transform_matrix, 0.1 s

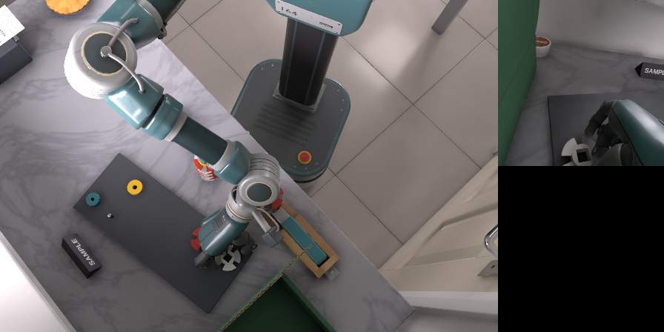R 574 54 14, 29 30 -91, 71 -70 -1, 34, tips 15 13 110, 15 81 110, 6 43 74, -10 40 66, -21 39 59. Camera 609 119 981, -23 -11 -97, -40 92 -1
matrix: 0.641 0.713 0.285 0.574 0.645 -0.702 0.304 0.054 0.417 -0.011 -0.909 0.014; gripper: 0.034; thumb: 0.015 0.013 0.110; index: 0.015 0.081 0.110; middle: 0.006 0.043 0.074; ring: -0.010 0.040 0.066; little: -0.021 0.039 0.059

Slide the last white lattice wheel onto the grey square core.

matrix: 0.641 0.712 0.287 0.574 0.645 -0.702 0.303 0.053 0.417 -0.010 -0.909 0.013; thumb: 0.016 0.014 0.109; index: 0.016 0.080 0.110; ring: -0.010 0.040 0.065; little: -0.022 0.039 0.058
